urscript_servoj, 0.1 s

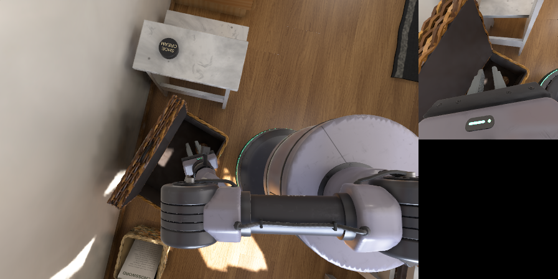R joints 32 89 104 -143 49 18, 277 -315 468, -6 -58 -82, -95 29 -14, 23. Torso joints 26. Camera 244 -240 1441, -3 -6 -100, -84 54 -1
servoj([0.5629, 1.5508, 1.8123, -2.4937, 0.8602, 0.3184])
rq_move(201)
set_torso([0.026])

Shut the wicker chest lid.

servoj([0.5533, 1.4014, 1.9395, -2.5020, 0.8216, 0.4847])
